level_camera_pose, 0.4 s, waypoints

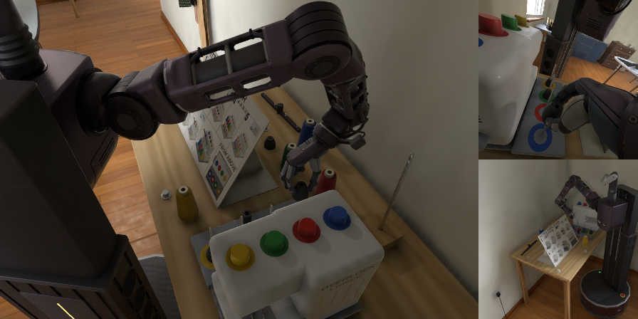R 126 592 484, -1 93 -37, -100 -4 -8, 27, tips 13 19 104, 20 58 105, 5 59 105, -9 35 48, -18 35 43. Base. Camera 769, -2 72 70, 100 2 0
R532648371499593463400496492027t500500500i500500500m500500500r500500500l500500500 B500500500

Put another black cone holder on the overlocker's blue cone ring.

R532666371498593463400495492013t501512497i499494499m500493498l501499501
